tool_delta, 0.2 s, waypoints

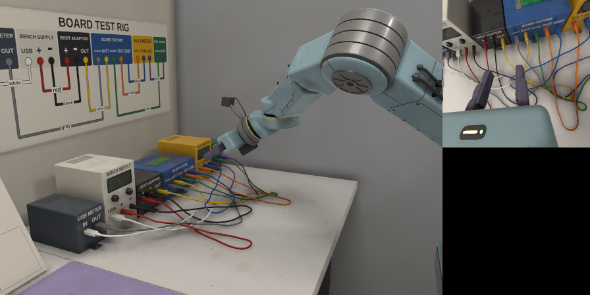R -9 239 924, -74 57 36, 43 0 90, 41. Base. Camera 393, 0 24 97, 100 0 0

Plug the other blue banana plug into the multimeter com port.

R497449482500508500500 B500500500
